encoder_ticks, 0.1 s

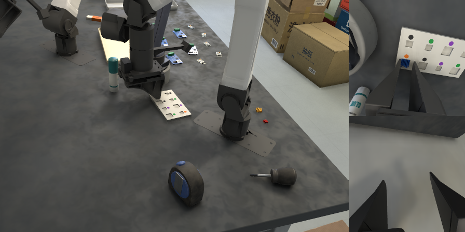R joints 7 -44 137 34 85 11, 308 -246 163, 78 18 -59, -8 98 20, 75. L joints 77 2 127 52 90 48, 76 72 19, -1 1 -100, 49 87 0, 21. Camera 668 498 511, -67 -41 -61, -57 81 8
2131,1546,3605,2434,3018,2170,75,2929,2070,3490,2640,3068,2598,21

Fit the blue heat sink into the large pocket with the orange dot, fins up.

2131,1546,3605,2434,3018,2170,75,2929,2069,3490,2641,3067,2598,28
